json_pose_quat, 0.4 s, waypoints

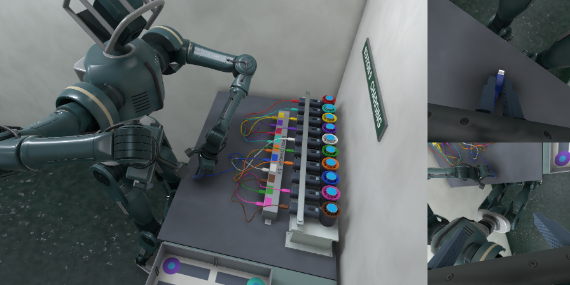R 356 -313 469, -28 52 -80, 14 -81 -57, 110. L 284 12 28, -28 -19 -94, -55 84 -1, 12. Base. Camera 706 -708 1012, -32 65 -69, 90 43 -1
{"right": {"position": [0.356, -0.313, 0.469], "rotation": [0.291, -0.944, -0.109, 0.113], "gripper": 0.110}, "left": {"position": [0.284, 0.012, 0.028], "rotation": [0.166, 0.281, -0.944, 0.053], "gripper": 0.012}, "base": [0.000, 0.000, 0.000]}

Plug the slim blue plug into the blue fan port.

{"right": {"position": [0.355, -0.313, 0.469]}, "left": {"position": [0.333, 0.024, 0.074], "rotation": [0.153, 0.497, -0.849, 0.092], "gripper": 0.000}}
